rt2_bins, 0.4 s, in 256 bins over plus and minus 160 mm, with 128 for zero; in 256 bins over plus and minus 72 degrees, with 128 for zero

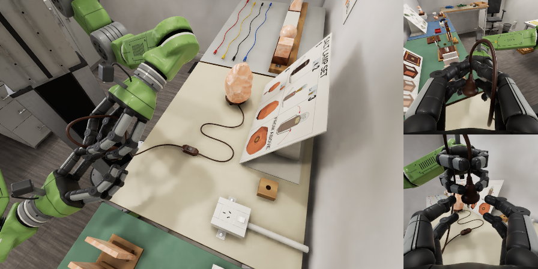R 476 16 227, 11 98 14, 99 -11 -3, 49, tips 19 -32 147, 18 32 146, -18 31 147, -18 -32 146. L 476 18 284, 12 -90 -41, -99 -10 -7, 0, tips 19 7 147, 18 -9 148, -18 -15 146, -18 15 147. Base. Camera 759 45 590, -45 36 -82, 67 75 -4

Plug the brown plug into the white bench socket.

0 122 78 124 128 128 128 155 128 128 128 128 128 128 128 128 128 128 128 128 128 128 128 128 128 128 255 128 126 126 128 130 126 128 130 126 128 126 126 128 128 128
